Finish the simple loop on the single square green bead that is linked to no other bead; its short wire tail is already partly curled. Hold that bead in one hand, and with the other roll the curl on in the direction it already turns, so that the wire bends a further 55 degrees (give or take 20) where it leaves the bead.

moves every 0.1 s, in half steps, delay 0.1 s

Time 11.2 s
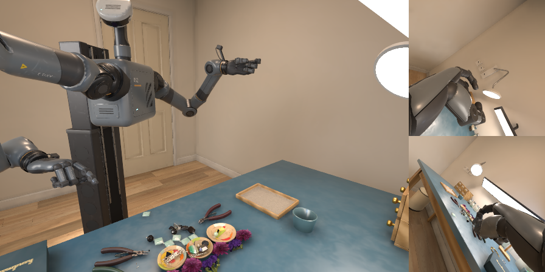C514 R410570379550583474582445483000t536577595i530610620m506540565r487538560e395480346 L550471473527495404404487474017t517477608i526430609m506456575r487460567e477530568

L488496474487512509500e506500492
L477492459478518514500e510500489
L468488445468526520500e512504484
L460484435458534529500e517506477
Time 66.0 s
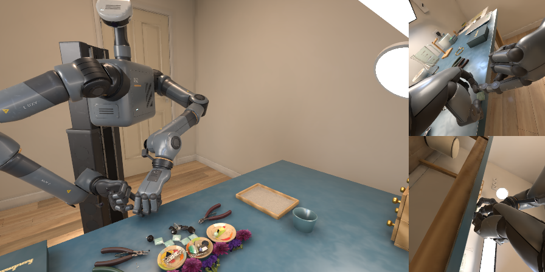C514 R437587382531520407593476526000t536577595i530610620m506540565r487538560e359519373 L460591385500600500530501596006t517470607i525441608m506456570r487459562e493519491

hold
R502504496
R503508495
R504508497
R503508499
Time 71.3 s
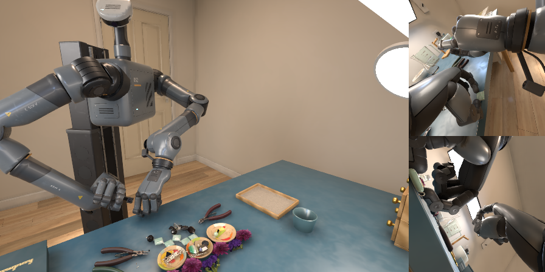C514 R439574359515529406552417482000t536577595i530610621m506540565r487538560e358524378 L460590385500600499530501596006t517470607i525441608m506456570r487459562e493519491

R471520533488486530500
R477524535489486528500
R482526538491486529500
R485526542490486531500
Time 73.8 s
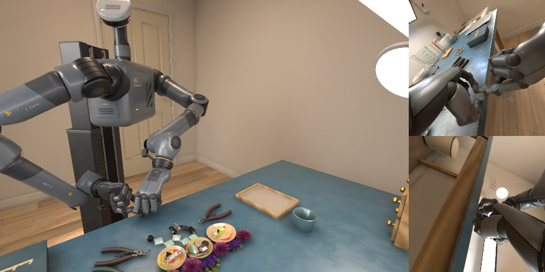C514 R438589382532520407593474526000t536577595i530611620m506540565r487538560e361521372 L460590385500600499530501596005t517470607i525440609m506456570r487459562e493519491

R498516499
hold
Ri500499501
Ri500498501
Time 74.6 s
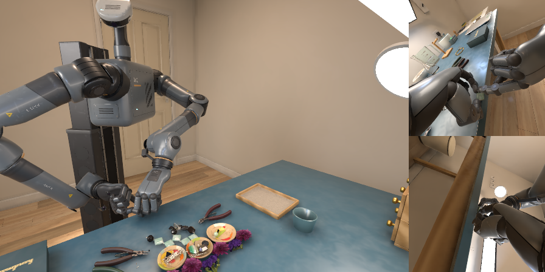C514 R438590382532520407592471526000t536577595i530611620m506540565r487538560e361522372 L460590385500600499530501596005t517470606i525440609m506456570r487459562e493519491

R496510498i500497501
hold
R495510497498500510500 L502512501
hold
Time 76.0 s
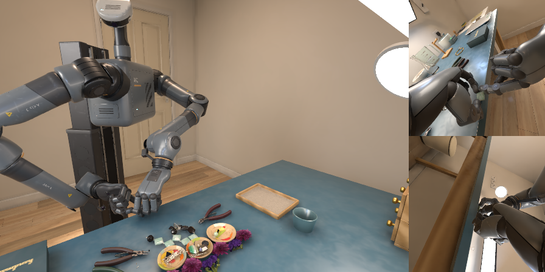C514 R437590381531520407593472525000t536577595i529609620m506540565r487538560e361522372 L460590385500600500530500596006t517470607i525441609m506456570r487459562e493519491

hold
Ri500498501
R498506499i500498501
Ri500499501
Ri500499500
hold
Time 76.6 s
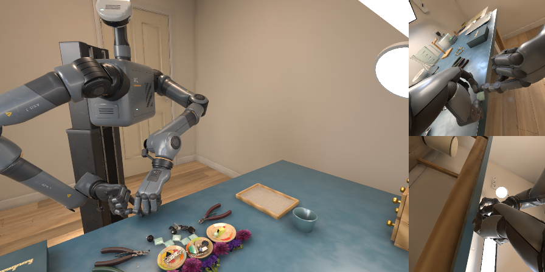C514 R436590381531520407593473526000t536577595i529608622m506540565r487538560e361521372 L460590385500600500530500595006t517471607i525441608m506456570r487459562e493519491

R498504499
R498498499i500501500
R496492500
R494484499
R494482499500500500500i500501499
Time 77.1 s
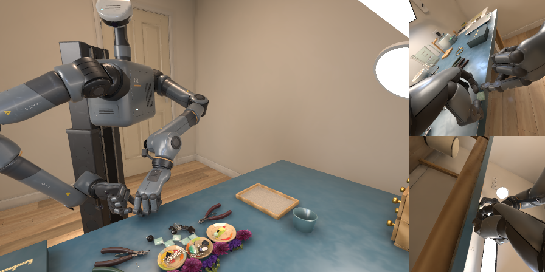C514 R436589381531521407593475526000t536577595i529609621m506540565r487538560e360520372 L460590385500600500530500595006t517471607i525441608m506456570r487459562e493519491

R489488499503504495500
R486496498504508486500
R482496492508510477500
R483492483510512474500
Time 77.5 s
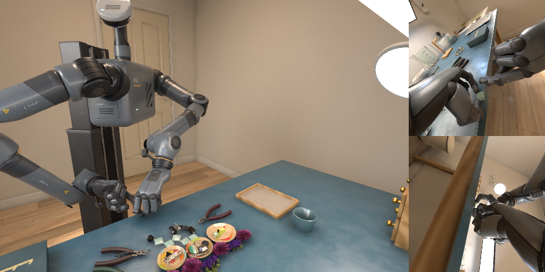C514 R432586381529521407591465520000t536577595i530610620m506540565r487538560e359519373 L460590385500600500530500595006t517471607i525441608m506456570r487459562e493519491

R488486474509514471500
R492482470509516471500
R497480463511516472500
R503478460511514472500
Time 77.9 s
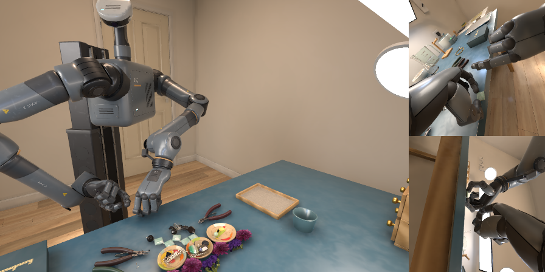C514 R430583375524523406585448509000t536577595i530610620m506540565r487538560e358519374 L460590385500600500530500595006t517471607i525441608m506456570r487459562e493519491

R508476460509514471500
R513476458510516469500
R518476458510514469500
R523478460509514471500
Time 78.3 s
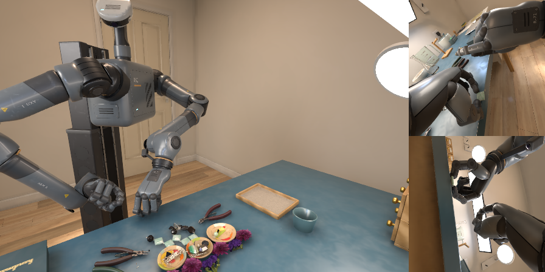C514 R433578365519526405569428494000t536577595i530610620m506540565r487538560e358519374 L460590385500600500530500595006t517471607i525441608m506456570r487459562e493519491

R528480464511514472500
R534484470511514472500
R538488476511514472500
R539492483510514474500e509542524
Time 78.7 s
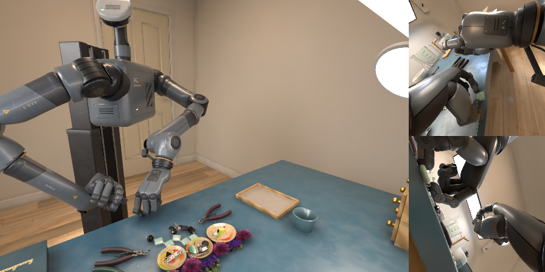C514 R439574359515530406554417483000t536577595i530610620m506540565r487538560e359522374 L460590385500600500530500595006t517471607i525441608m506456570r487459562e493519491

R535498492508512477500e506544534
R525502498506508483500e505536531
R513502500e503520517
hold
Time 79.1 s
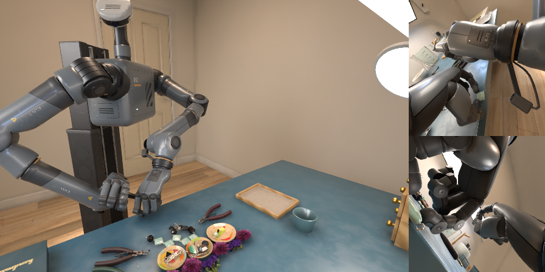C514 R445574358513533406539411474000t536577595i530610620m506540565r487538560e361530380 L460590385500600500530500595006t517471607i525441608m506456570r487459562e493519491

R501500498500500500500
R501500498
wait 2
R491500500497498505500
R480500500496494514500
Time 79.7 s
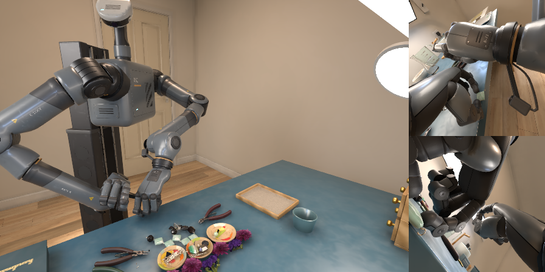C514 R445574358513532406539411475000t536577595i530610620m506540565r487538560e360530381 L460590385500600500530500595006t517471607i525441608m506456570r487459562e493519491

R469502505492490521500
R462506511490486526500
R462512520491486529500
R466518526491486529500
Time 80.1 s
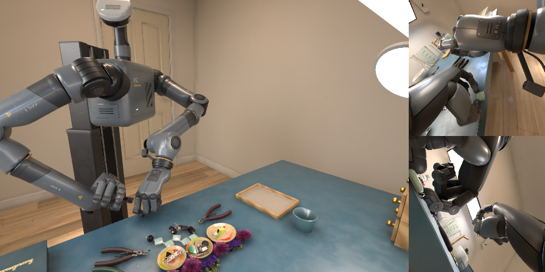C514 R438574360515529406555418484000t536577595i530610620m506540565r487538560e357522378 L460590385500600500530500595006t517471607i525441608m506456570r487459562e493519491

R471520533488486530500
R476522537488486530500
R482524538491486529500
R486526540491486529500
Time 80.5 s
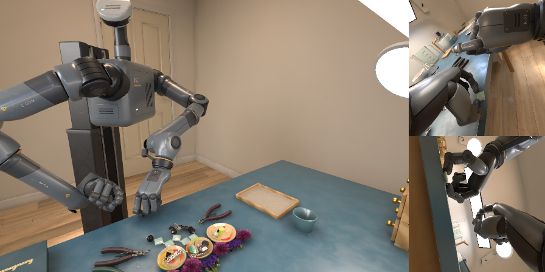C514 R432578366519525405571429495000t536577595i530610620m506540565r487538560e356519377 L460590385500600500530500595006t517471607i525441608m506456570r487459562e493519491

R490526540491486529500
R495526540491486529500
R504524535489486528500
R508520530489486528500
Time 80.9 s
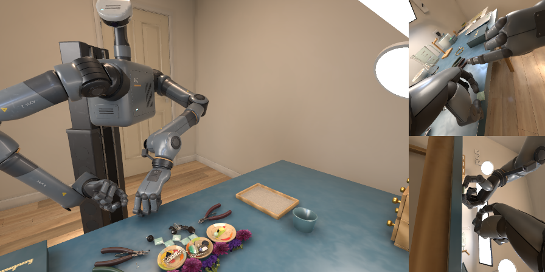C514 R430584376524522406585449510000t536577595i530610620m506540565r487538560e355519377 L460590385500600500530500596006t517471607i525441608m506456570r487459562e493519491

R512516526491484529500
R517512519491486529500e516494475
R522502510493488525500e526494464
R525498503495490520500e521492470
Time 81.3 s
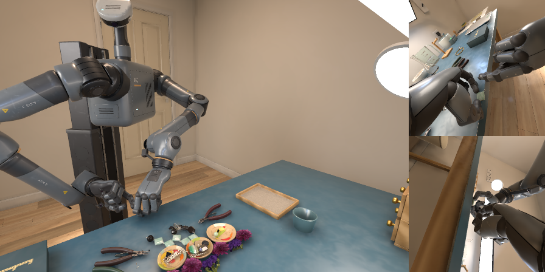C514 R433587381529520406592466521000t536577595i530610620m506540565r487538560e357519375 L460590385500600500530500596006t517471607i525441608m506456570r487459562e493519491

R520502500e511500485
R516508499
R510508498500500500500
R505506498
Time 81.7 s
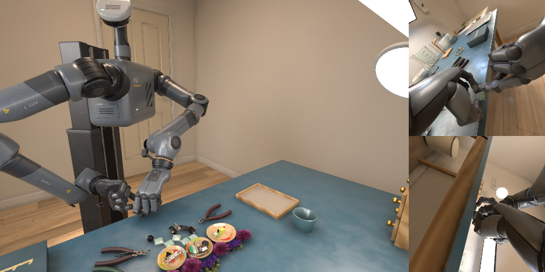C514 R437587382531521407593475526000t536577595i530610620m506540565r487538560e360519371 L460590385500600500530500596006t517471607i525441608m506456570r487459562e493519491

hold
hold
hold
R501506498
R501512498
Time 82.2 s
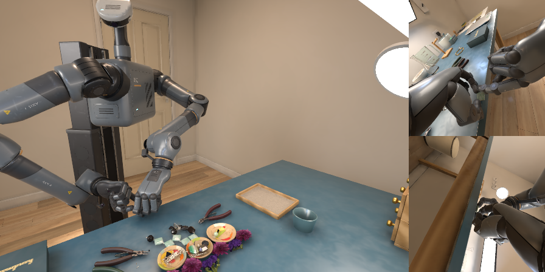C514 R438588382531520407593475526000t536577595i530610620m506540565r487538560e360520371 L460590385500600500530500596006t517471607i525441608m506456570r487459562e493519491

R500512500
R500512500
R499514497
R499516497i500499501
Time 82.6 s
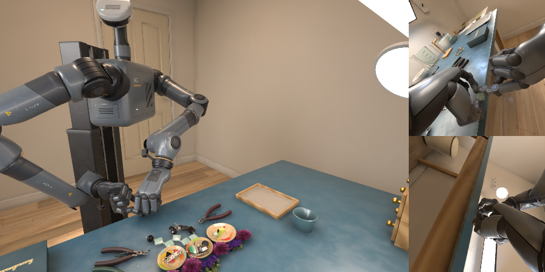C514 R438589382532520407593474526000t536577595i530611620m506540565r487538560e361521372 L460590385500600500530500596006t517471607i525441609m506456570r487459562e493519491

R498516499
R498516499
R496514498
Ri500497501
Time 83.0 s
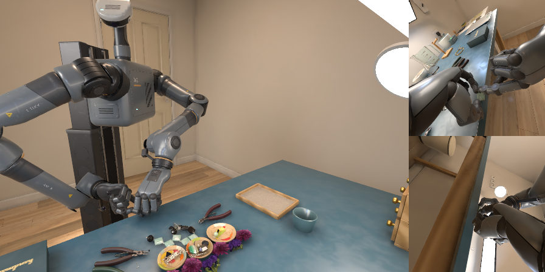C514 R438590381532520407592471525000t536577595i530612620m506540565r487538560e361522372 L460590385500600500530500596006t517470607i525441609m506456570r487459562e493519491

R496514498
hold
R496512498i500495502
R496512500
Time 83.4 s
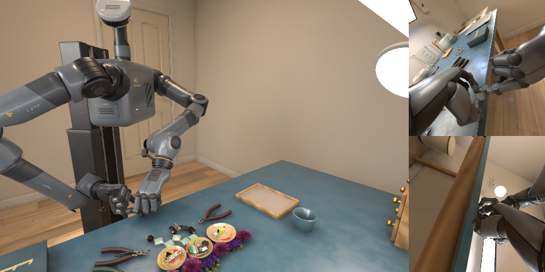C514 R437590381532520407592470525000t536577595i530613620m506540565r487538560e361522372 L460590385500600500530500596006t517470607i525441609m506456570r487459562e493519491

Ri499494502
hold
R496512498 L502512501
hold
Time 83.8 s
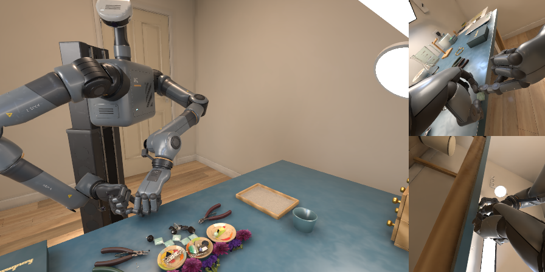C514 R437590381532520407592471525000t536577595i529610621m506540565r487538560e361522372 L460590385500600500530501596006t517470607i525441609m506456570r487459562e493519491

hold
R498498499
R494490499i500499501
R493482501
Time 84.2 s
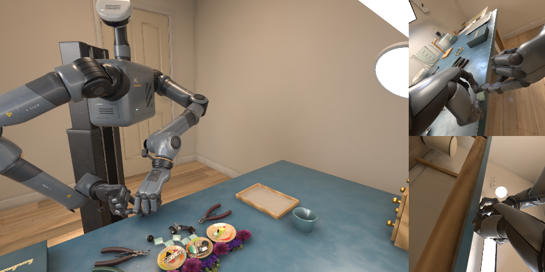C514 R437590381532520407593473526000t536577595i529608621m506540565r487538560e361521372 L460590385500600500530500595006t517471607i525441608m506456570r487459562e493519491

R493480501i500502499
R489488499503504495500i500503499
R486496498505508485500
R483496490508510479500
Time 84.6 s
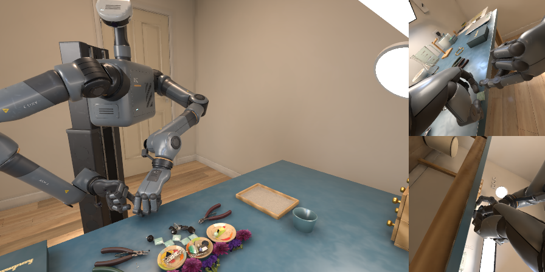C514 R434587381530521407593471524000t536577595i529610621m506540565r487538560e359519372 L460590385500600500530500595006t517471607i525441608m506456570r487459562e493519491

R482492483510512474500
R485488475509514471500
R492484470509516471500
R499480464511516472500
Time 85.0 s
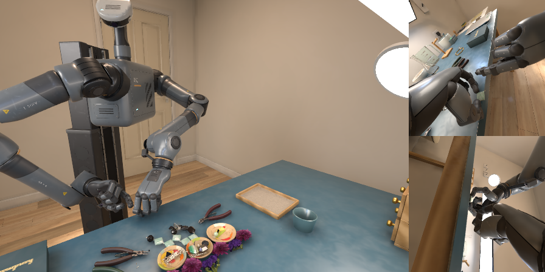C514 R431585378526522406588455514000t536577595i530610621m506540565r487538560e358519374 L460590385500600500530500595006t517471607i525441608m506456570r487459562e493519491

R503478460511514472500
R507476457509514471500
R513476458510516469500
R520476458511516472500
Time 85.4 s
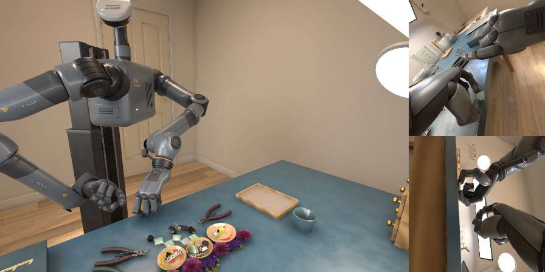C514 R431579369520525405575434499000t536577595i530610621m506540565r487538560e358519374 L460590385500600500530500596006t517471607i525441608m506456570r487459562e493519491

R523478460511514472500
R528480464509514471500
R532482469509514471500
R538488476511514472500
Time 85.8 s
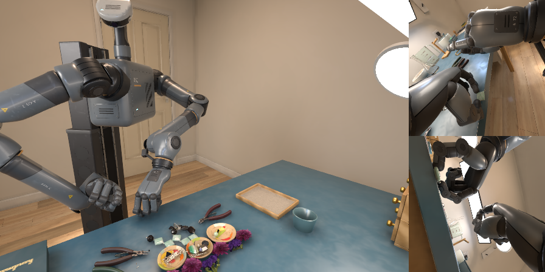C514 R436575362516528405561422487000t536577595i530610621m506540565r487538560e359521374 L460590385500600500530500596006t517471607i525441608m506456570r487459562e493519491

R539494483511514472500
R535498492508512477500
R528500498506508483500e510534522
R514502498e503520517
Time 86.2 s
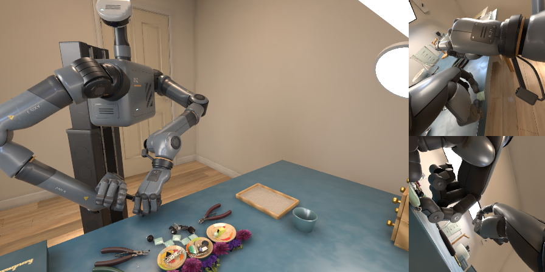C514 R443573358513532406542413476000t536577595i530610621m506540565r487538560e361529377 L460590385500600500530500596006t517471607i525441608m506456570r487459562e493519491

hold
R500502500500500500500
hold
hold
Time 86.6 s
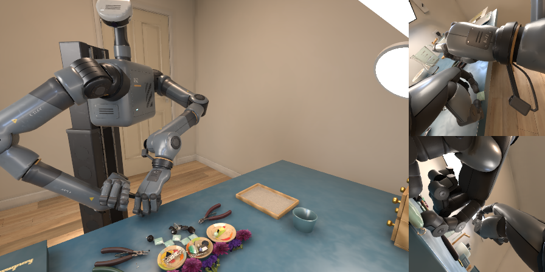C514 R445574358512533406538411474000t536577595i530610621m506540565r487538560e362531379 L460590385500600500530500596006t517471607i525441608m506456570r487459562e493519491

R501500498
R499500497
R490500498499498506500
R480500500496494514500
R471502506492490521500
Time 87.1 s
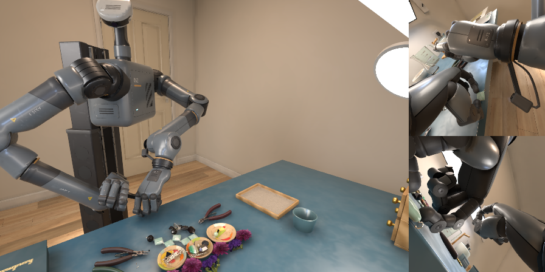C514 R444573358512532406541412475000t536577595i530610621m506540565r487538560e361530379 L460590385500600500530500596006t517471607i525441608m506456570r487459562e493519491

R464506512490486526500
R462512520489486528500
R466516526489486528500
R471520533490486531500
